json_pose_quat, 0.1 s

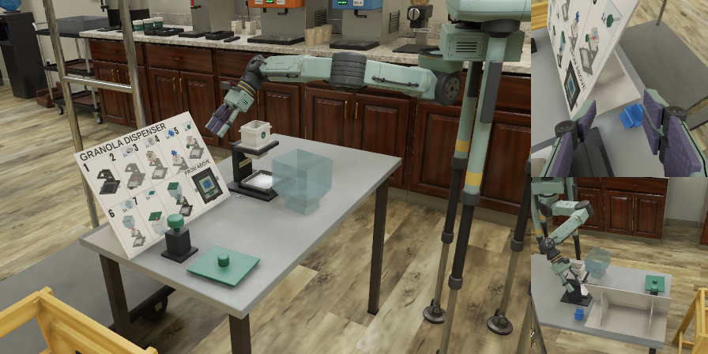R 907 165 192, 49 51 -71, 72 -69 -1, 54. Base. Camera 375 1539 686, 24 -88 -42, -97 -25 -4
{"arm": {"position": [0.907, 0.165, 0.192], "rotation": [0.152, -0.850, -0.361, -0.352], "gripper": 0.054}, "base": [0.000, 0.000, 0.000]}

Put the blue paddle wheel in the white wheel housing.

{"arm": {"position": [0.922, 0.163, 0.167], "rotation": [0.181, -0.817, -0.430, -0.338]}}
